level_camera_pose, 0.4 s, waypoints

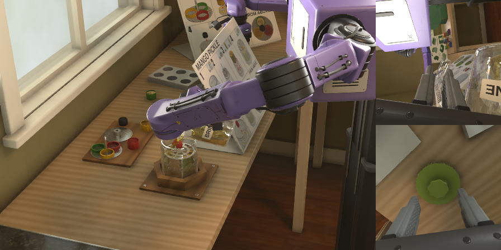R 153 854 2062, 0 100 0, -67 0 74, 64. L 65 688 1392, 62 13 77, -29 95 8, 18. Base. Camera 944, -1 48 88, 100 3 0
R538714766500600500433500574064 L516672598562513577471595508018 B500500500

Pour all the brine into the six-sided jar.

R538714766500600500434500575064 L512669601556506582482598505000
